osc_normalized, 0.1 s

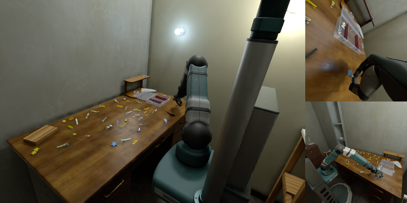R 376 -593 786, -19 -29 -94, 79 -61 4, 0, tips 18 35 106, 19 50 108, 6 44 67. Base. Camera -67 573 1342, 47 -79 -41, -84 -54 8

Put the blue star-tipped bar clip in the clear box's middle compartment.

[0.000, 0.000, 0.000, 0.000, 0.000, 0.000, 0.99, 0.000, 0.000, 0.000, 0.000, 0.000, 0.000, 0.000, 0.000, 0.000, 0.000, 0.000, 0.000]
